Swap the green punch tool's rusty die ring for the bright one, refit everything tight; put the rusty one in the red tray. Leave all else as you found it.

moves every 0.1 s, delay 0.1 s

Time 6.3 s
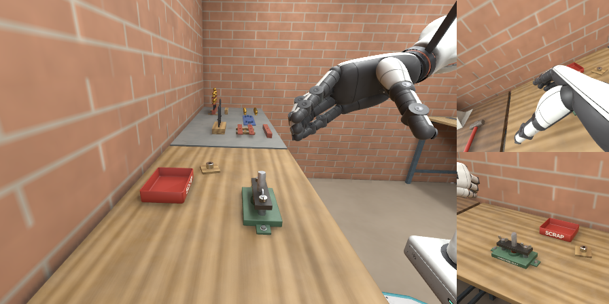C520 R547515331461553425412503548136t521485675i530648677m506649678r482650673l460647646e705491358

hold
Ri499500500m500498500
Ri497500500m500473498r500485502l500497502
Ri494500500m501437479r501441491l502469509
Ri493500499m502422446r502416458l509424494
Rm503443438r503428424l511413455
Rm502475455r501466432l506444432
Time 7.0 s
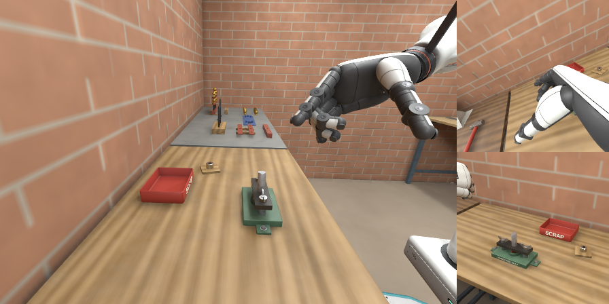C520 R547515331461553425412503548104t521484675i523646677m507574642r484575648l466591651e705491358

Rm501495482r501493463l502483450
Rm500498491r501500491l501500480
Ri499501500m500500494r501500498l501501494
R499501502501499500500t500506501i499496500m500500495l501501495
R498502505504498501500t500511501i500490500
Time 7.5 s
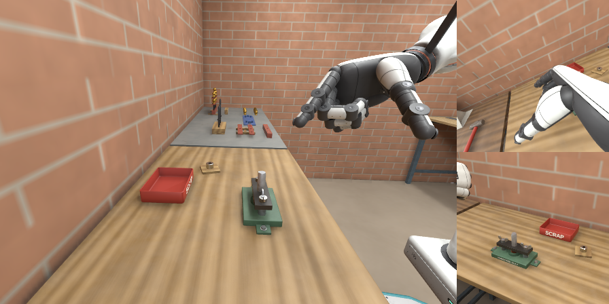C520 R547515331461553425412503548097t521484675i521644678m508562607r486557595l470555587e705491358

R497504509507497502500t500513501i500488500
R496505512509496503500t500513500i500489500
R494507515511495504500t500513500i500488500
R493508516513494505500t500513500i500488500
R493509517514493506500t500513500i500489500
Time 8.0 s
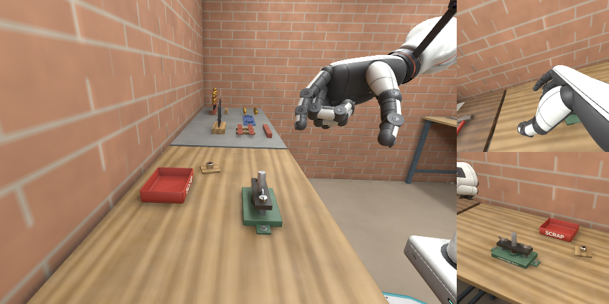C520 R545519337463563432409491541067t522505676i521624678m508562606r486557594l470555585e702490357

R493509517514493506500t500512500i500488496
R493509518515493506500t500510499i500488490
R493510518515493506500t500509494i501488482
R494510517515493506500t500510487i502489483
R493510517515493506500t500509484i502490488
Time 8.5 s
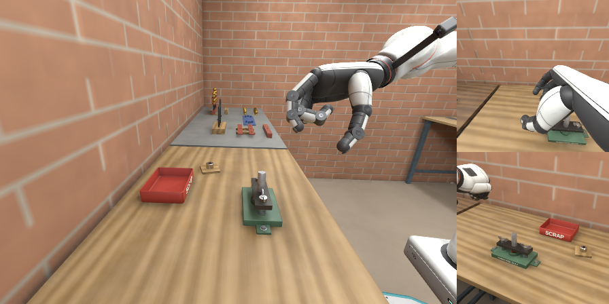C520 R541525347464577447407472523039t522522673i522604664m508562606r486557594l470555585e696488355

R493509517515493506500t500503491i501497495
R494510517515493505500t501505490i500498499
R494511517515492506500t501505493i500498500
R494510517515492506500
R494510517515493506500t501503498
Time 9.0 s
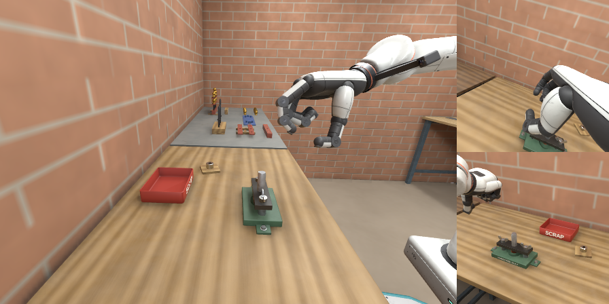C520 R537531357462586465409459499025t523533655i524597656m508562605r486557594l470555585e690487355

R494510517515493506500t501502500
R495510516513493505500t501504500
R496508513511494505500t500503500i500498500r500500499l500500499
R497506509509496504500t501505499i501496499m500500497r500501497l500501497
R498505508507497503500t500501500i500499500m501500500r500500499l500500499
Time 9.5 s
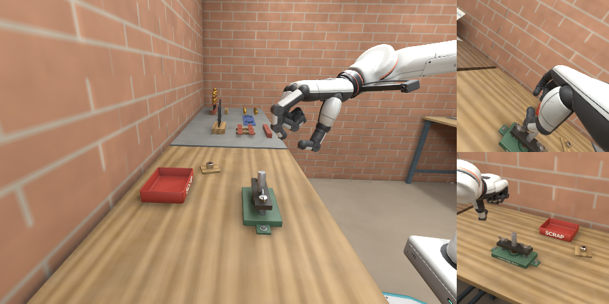C520 R534536366457588482415453477020t524537654i524595656m509562605r486557594l470555585e685486356

R499503505504498501500i500501500m500500501r500500501l501500501
hold
R500499500
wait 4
R501499500
hold
hold
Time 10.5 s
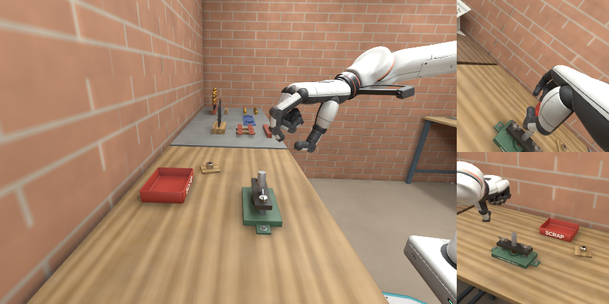C520 R533537368456589485416454472019t524538654i524596656m509562606r486557594l470556585e684485356

hold
R502499501
R504499500 B503500500
R506499500 B505500500
R507500499 B508500500
R510501499 B510500500
R512500499 B512500500
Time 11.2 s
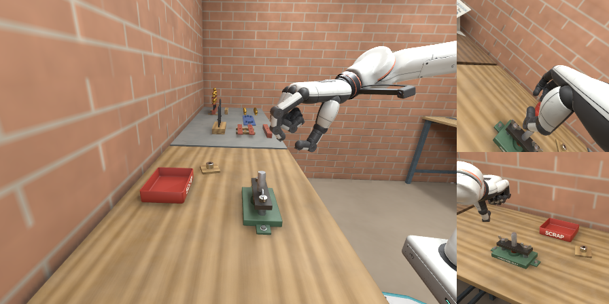C520 R534537368456589485416453473020t524538654i524596656m509562606r486557594l470556585e684486356

R513499499 B513500500
R514500498500500500500 B514500500
R515500498 B515500500
R515500498 B516500500
R514500498 B515500500
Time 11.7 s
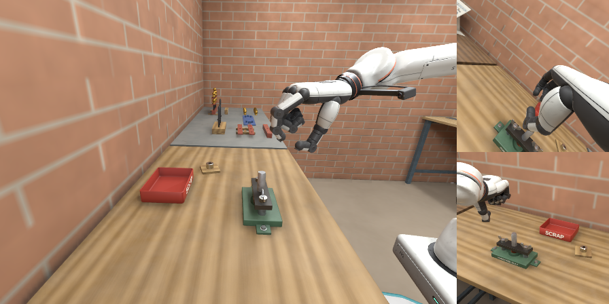C520 R534537368455588486416453473020t524538654i524596656m509562606r486557594l470556585e684487354

R513499498 B514500500
R513499499 B513500500
R511499499 B512500500
R510500499 B510500500
R508500499 B508500500
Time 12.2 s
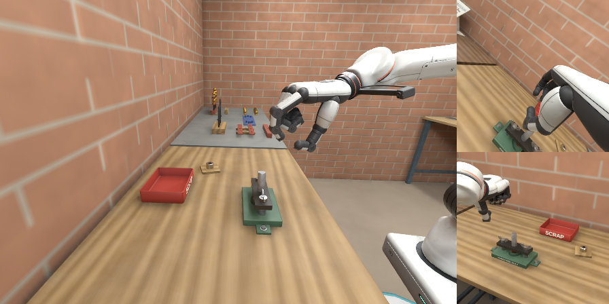C520 R533537368455588486416453473020t524538654i524596656m509562606r486557594l470556585e683490352

R505500500 B505500500
hold
hold
hold
R500502500
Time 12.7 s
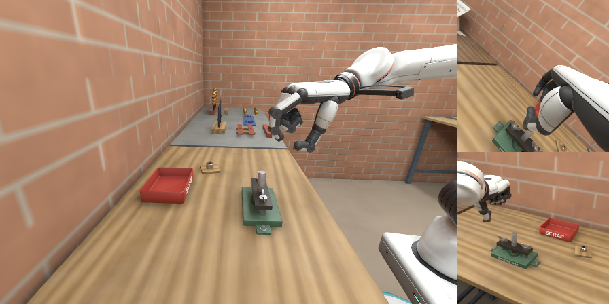C520 R533537368456588485416453473020t524538654i524596656m509562606r486557594l470556585e682490351

R500509500e500509500
R500517501e500518500
R501519501e500522500
R500513500e501516500
R500507500e500508500
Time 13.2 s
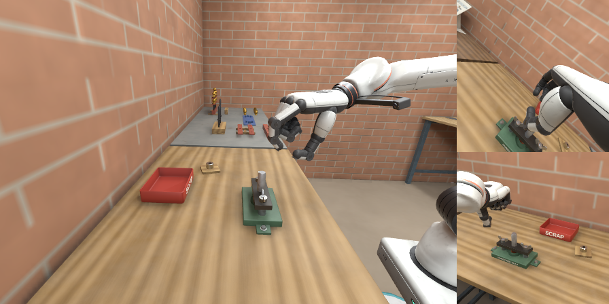C520 R533543368456588485416453473020t524538654i524596656m509562606r486557594l470556585e682496351

hold
hold
R499502503503499499500
R497504506506498498500
R494507509509496497500
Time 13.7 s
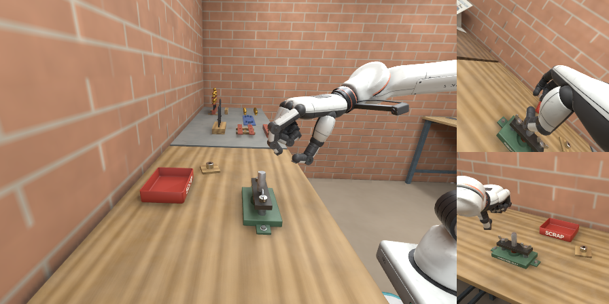C520 R533546368456589487416454471020t524538654i524596656m509562606r486557594l470556585e682498352

R492510512511495496500
R491511513513495496500
R492511514514494496500
R491511514515494496500
R491512514514495496500
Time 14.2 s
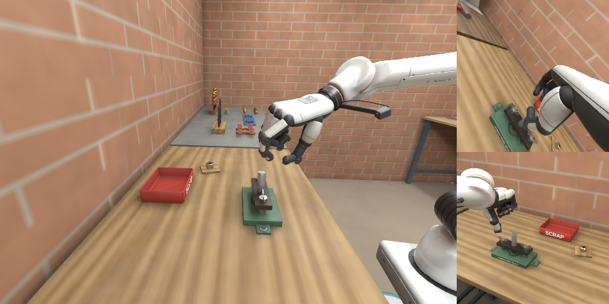C520 R529551375463593503416468455020t524538654i524596656m509562606r486557594l470556585e674495355

R491512514515495495500
R492512514514494495500
R492511513513494496500
R493510512512495497500
R495507508509497498500
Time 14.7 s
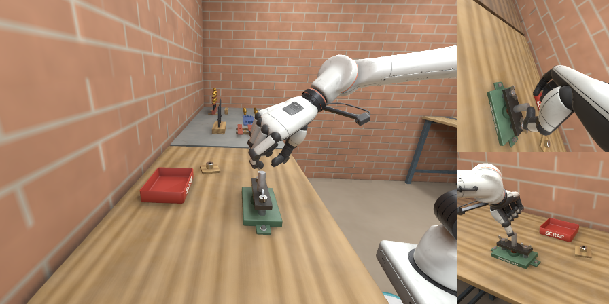C520 R525558383470593522420488442020t524538654i524596656m509562606r486557594l470556585e665493360

R497505505506498498500
R499502503503499499500
hold
hold
hold
R500505500501501500500
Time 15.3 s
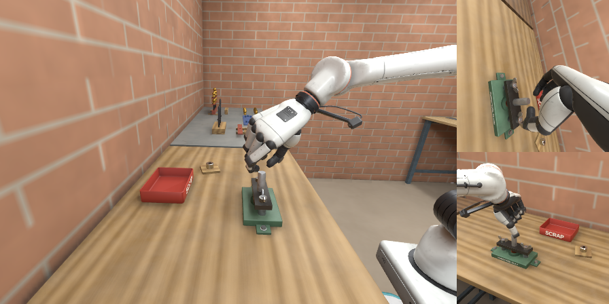C520 R523561387472591532422498437020t524538654i524596656m509562606r486557594l470556585e662493361

R499510500
R499513500
R500513500
R500513500
R500511500
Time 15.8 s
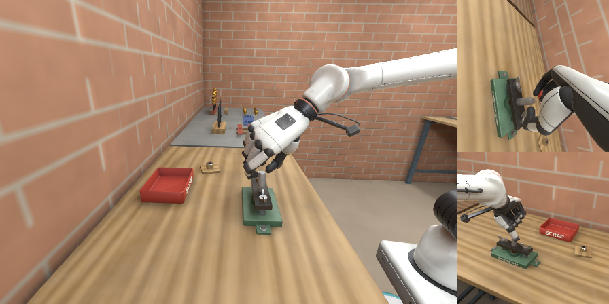C520 R523566387473590533422499438020t524538654i524596656m509562606r486557594l470556585e661493361

R501506501
hold
R501499500
hold
hold
hold
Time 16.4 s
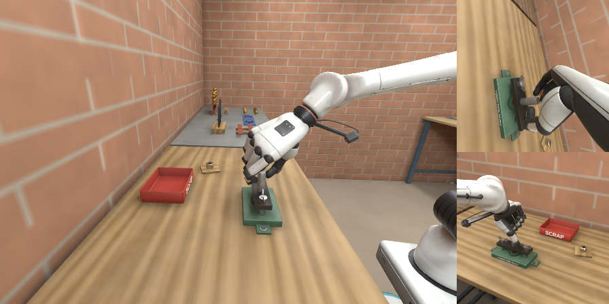C520 R523569387473590533422499438020t524538654i524596656m509562606r486557594l470556585e661493361

Rt500505500i500495500
hold
hold
Ri501495500
Ri501495500
Rt501501500i501495500
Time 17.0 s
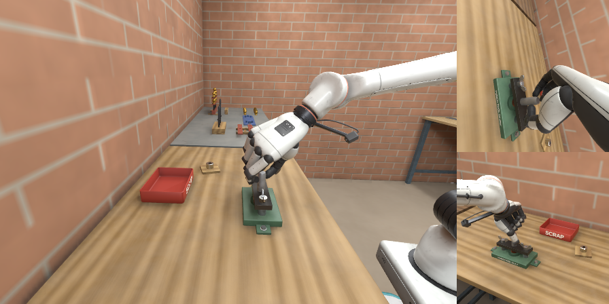C520 R523569387473590533422499438012t524543654i524591657m509562605r486557594l470556585e661493361

Rt500503500i500495500
Rt500503500i500495500
Rt500504500i499500500
Rt500499500i500499499
Rt501503498i501495497m500500498r500500498l500500498
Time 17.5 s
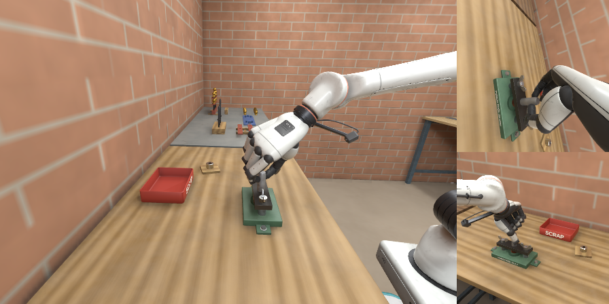C520 R523569387473590533422499438007t524546655i525586657m509562605r486557594l470556585e661493361

Rt501506497i502490496m500499495r500500496l500500496
Rt501510496i502489495r500500496l501500496
Rm500500495r500500496l501501496
R500495500t501510496m500500495r500500496l501501496
R500489500i502490496r500500496
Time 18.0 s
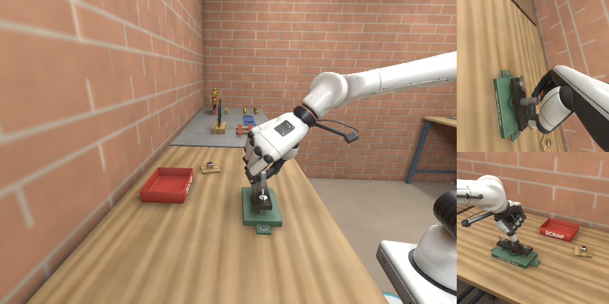C520 R523569387473590533422499438005t525546654i526584656m509561599r486557589l470556580e661493361

R499483500m500500496r500501496l501501497
R496480498m500500496r500501496l500501497
R485487494
R471503488m500500496r500501496l500501497
R462515484
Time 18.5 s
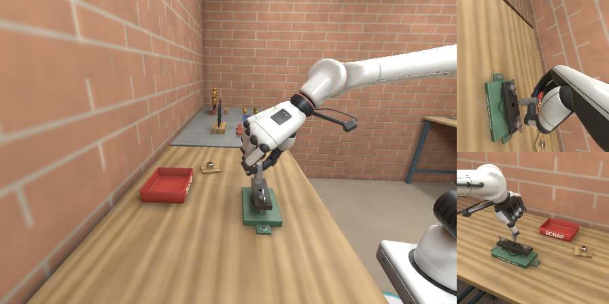C520 R518562385473590533422499438005t525546654i526584657m509561593r486558583l470558575e659493362

R460518483500500501500m500501497r499501497l500501497
R463519484m500502498r499502498l500501498
R468523486
R479523490
R491519496i501490495m500501499r500502499
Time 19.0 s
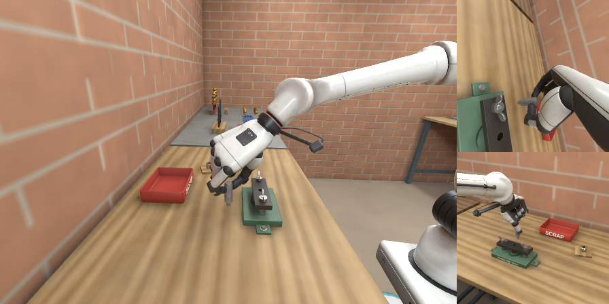C520 R498574377474591533421500438006t525546654i526584657m509563589r486560580l469559572e640494366

R500512500
hold
hold
R501498500
hold
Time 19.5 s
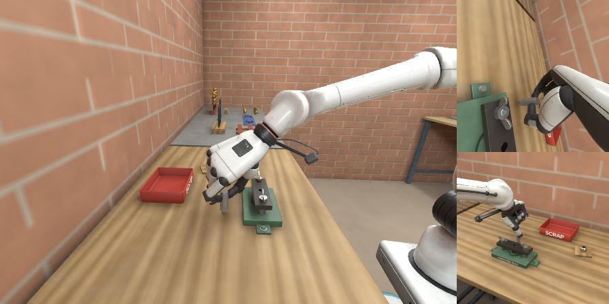C520 R497579377472590533422499438006t525546654i525584657m509564589r486561579l469559572e637494366

R500499500
R500500500
R500502499
R500503499
R501504500
hold
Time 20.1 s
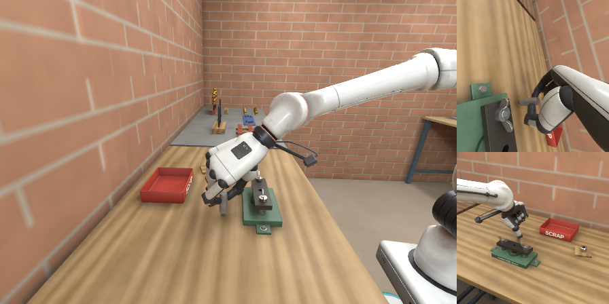C520 R496580377472590533422499438006t525546654i525584656m509564588r486561579l469559572e636494366

R501498500
hold
hold
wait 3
R501499501500502500500t500507498i501493497
R501499501500505500500t500502499i500498499
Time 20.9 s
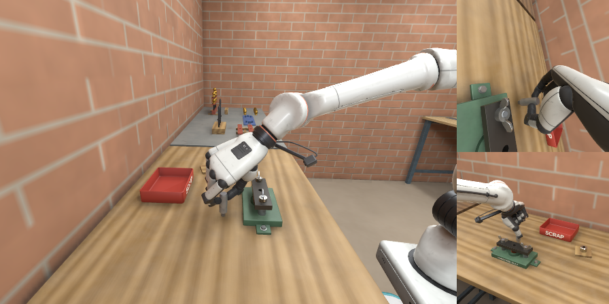C520 R496580377472590533422499438006t525546654i525584656m509564588r486561579l469559572e636494366

R501499500500507500500t500499500i500501500
R501498500500507500500t500499500i500501500
R501493500t501498500i500502500
R500486500t501498500
R500481500500501500500t500494500i499508499m500499503r500499502l500499502
